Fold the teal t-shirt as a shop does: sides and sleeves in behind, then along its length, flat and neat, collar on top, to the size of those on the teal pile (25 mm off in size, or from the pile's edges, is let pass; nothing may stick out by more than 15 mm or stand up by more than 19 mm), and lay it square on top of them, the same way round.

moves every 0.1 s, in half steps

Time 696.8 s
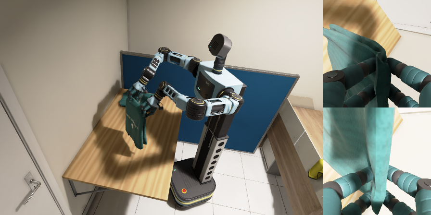C538 R462705535445579472434439457003t518494630i519512631m481509632r481491631e517656622 L488705494444579474433439457003t519514629i519496630m481495630r481516630e556648443

R498498502495512508500 L483498491497512510500
R498498502496510506500 L487498493497510508500
R500498500498506506500
L498500496
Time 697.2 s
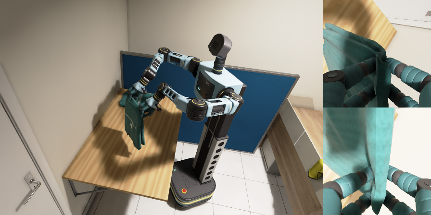C538 R461705535441576473434436461003t518494630i519512631m481509632r481491631e517657622 L485705493440577476433436461003t519514629i519496630m481495630r481516630e557648442

hold
hold
L504498498
hold
hold
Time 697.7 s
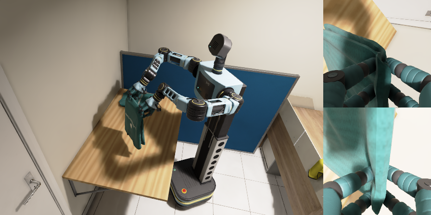C538 R461705535441576473434435461003t518494630i519512631m481509632r481491631e517657622 L485705493440577476434436461003t519514629i519496630m481495630r481516630e557648441

hold
R504498498 L506496499
hold
hold
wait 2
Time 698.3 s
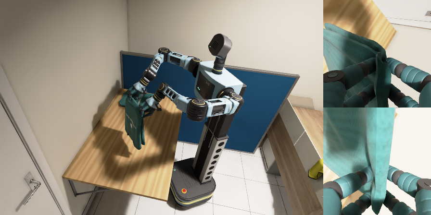C538 R461705535441576473434435461003t518494630i519512631m481509632r481491631e517657622 L485705493440577476434436461003t519514629i519496630m481495630r481516630e557648441

R504498498e498522498 Le500500500
Re500548498
Re502574496
R504498500e505586490
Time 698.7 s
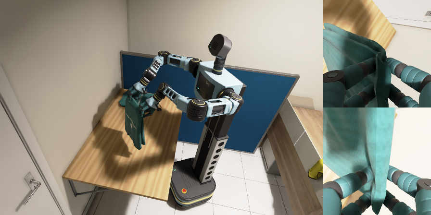C538 R461705534441576473434435461003t518494630i519512631m481509632r481491631e517663622 L485705493440577476434436461003t519514629i519496630m481495630r481516630e557648441

Re509592487
Re512596479
Re516602471
Re519604459
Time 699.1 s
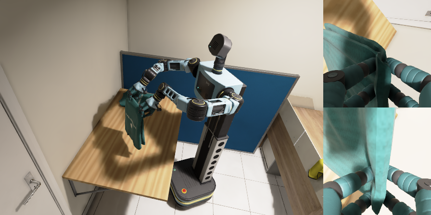C538 R461705534441576473434436461003t518494630i519512631m481509632r481491631e519679619 L485705493440577476434436461003t519514629i519496630m481495630r481516630e557648441

R502498498e524606450
Re531608436
R502498500e537606423
Re544602409
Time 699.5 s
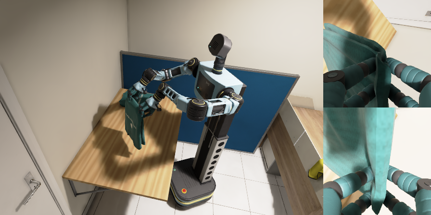C538 R461705534441576473434436461003t518494630i519512631m481510632r481491631e524697610 L485705493440577476434436461003t519514629i519496630m481495630r481516630e557648441

Re549594396
Re552582384
Re557568374
Re555550376
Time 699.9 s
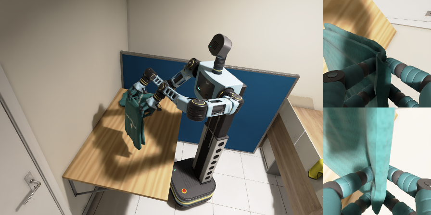C538 R461705535441576473434436461003t518494630i519512631m481510632r481491631e533713592 L485705493440577476434436461003t519514629i519496630m481495630r481516630e557648441

Re538528409
hold
hold
L502498500500502500500
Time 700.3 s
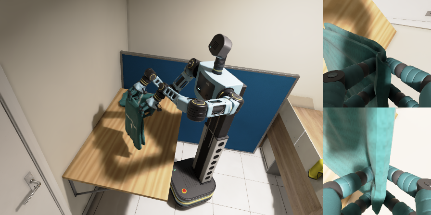C538 R461705535441576474434436461003t518494630i519512631m481510632r481491631e538717581 L486705493440577476434436461003t519514629i519496630m481495630r481516630e557648441

hold
hold
hold
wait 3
B500499498
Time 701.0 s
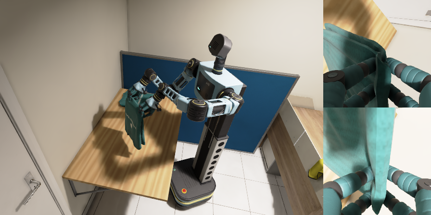C538 R461705534441576474434435461003t518494630i519512631m481510632r481491631e538716581 L485705492440577477433436461003t519514629i519496630m481495630r481516630e557648441

B502494490
B504487478
B506480465
L497500512 B507473453
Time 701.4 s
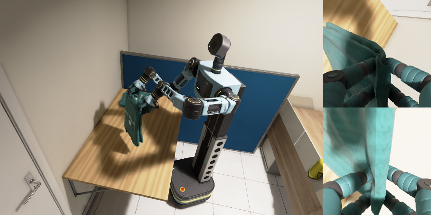C538 R459705546439576478432435465003t518494630i519512631m481509632r481491631e538716589 L481705503439577481431436465003t519514629i519496630m481495630r481516630e549648448

B509467443
B510462435
B510458429
B510456424
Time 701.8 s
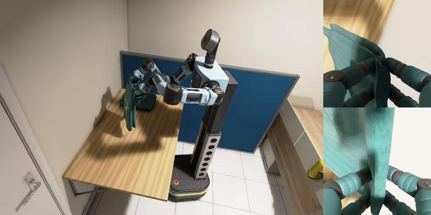C538 R454705589436576489427435478003t518494630i519512631m481509632r481491631e541716616 L467705543436577492426436479003t519514629i519496630m481495630r481516630e525648475

B511455422
B511455421
B511455424
B510458428
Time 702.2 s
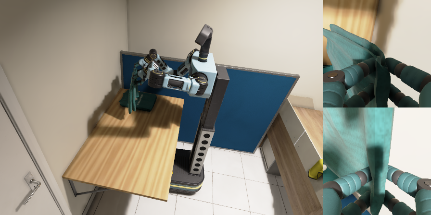C538 R460705641435576504424435496003t518494630i519512631m481509632r481491631e551717647 L463705593436577507423436497002t519514629i519496630m481496630r481516630e503648514

B510462434
B508467442
B507472452
B506478463
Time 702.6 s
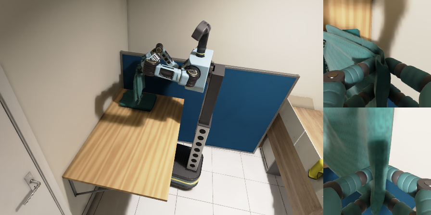C538 R473705680437576515424435509003t518494630i519512631m481509632r481491631e563717669 L467705631438577518424436510002t519514629i519496630m481496630r481516630e493648546

B505486475
B502493488
hold
hold
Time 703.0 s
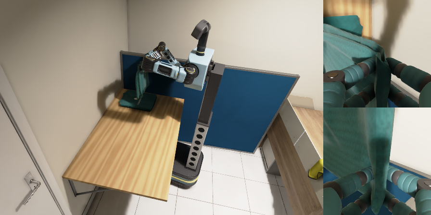C538 R477705689438576518425435513003t518494630i519512631m481509632r481491631e567716674 L469705641439577521424436514002t519514629i519496630m481496630r481516630e491648555

hold
hold
hold
hold
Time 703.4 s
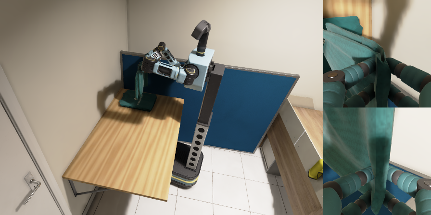C538 R477705688438576518425435513003t518494630i519512631m481509632r481491631e567716674 L469705640439577521424436513002t519514629i519496630m481496630r481516630e491648555

hold
hold
hold
hold
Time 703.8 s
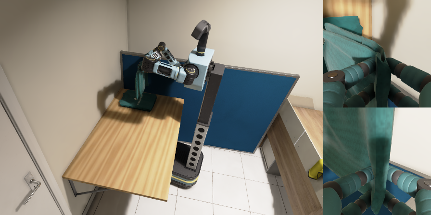C538 R477705688437576518425435513003t518494630i519512631m481509632r481491631e567716674 L469705641439577521424436513002t519514629i519496630m481496630r481516630e491648555

hold
hold
hold
hold
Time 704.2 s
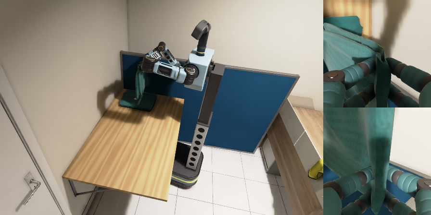C538 R477705688438576518425435513003t518494630i519512631m481509632r481491631e567716674 L469705641439577521424436513002t519514629i519496630m481496630r481516630e491648555

R500498498 L500498498
R496498500 L496500498502500502500
R492498501 L492500501502500504500
R488500503500502502500 L486500501
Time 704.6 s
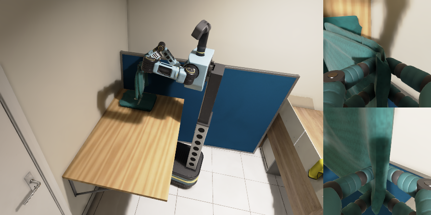C538 R477705689438576518425435513003t518494630i519512631m481509632r481491631e566716675 L468705641439576521425435513002t519514629i519496630m481496630r481516630e491648555

R482500502500502504500 L482500504502502504500
R478500504499502506500 L478500504502502504500
R473500506501502506500 L472500504501502506500
R469500507501502506500 L467500505501502506500
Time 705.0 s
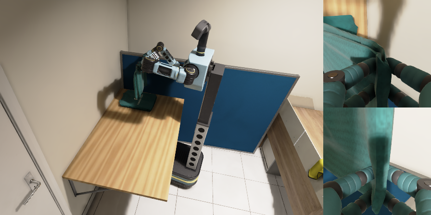C538 R472705690436575519426434513003t518494630i519512631m481509632r481491631e565715674 L464705642437574522426434513002t519514629i519496630m481496630r481516630e491649555

R465500507501502508500 L463500507501502508500
R461502507501500508500 L461502509503502508500
R459502509501500510500 L457502508503502508500
R457502510503502510500 L455502508503502508500
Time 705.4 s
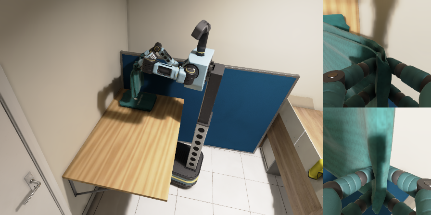C538 R466706691433572519429430513003t518494630i519512631m481509632r481491631e562714674 L457706644434571524429431513002t519514629i519496630m481496630r481516630e491650556

R453502510503502510500 L453502508503502510500
R451502510503502510500 L451502508503502510500
R449502510501502510500 L449502510503502510500
R449504510501502510500 L447504510503502510500
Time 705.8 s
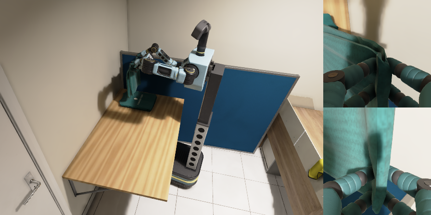C538 R457707693430568521433427512003t518494630i519512631m481509632r481491631e559712674 L448706645431568525433427512002t519514629i519496630m481496630r481516630e491652557

R447502510503502512500 L445504509503502512500e503508516
R445504509503500512500 L445504509503502512500
R445504509503500512500 L445502509503502512500
R445504509503500512500 L445502509505502510500
